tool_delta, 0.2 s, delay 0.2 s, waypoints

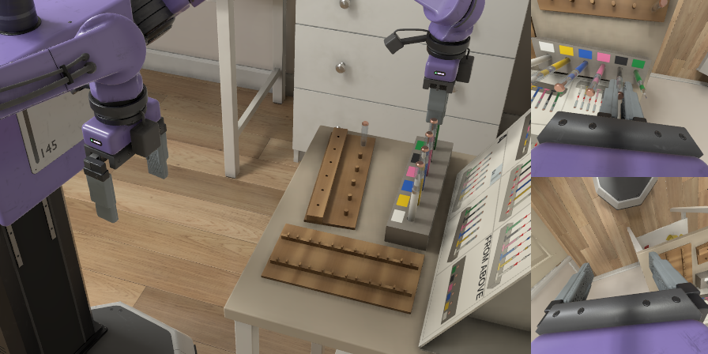R -180 620 744, 0 100 0, 52 0 85, 94. L 294 715 1060, 1 100 0, 34 0 94, 12. Base. Camera 856, 0 63 78, 100 1 0

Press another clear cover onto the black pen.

R498500501500500500500 L499502491500501500488 B501500500
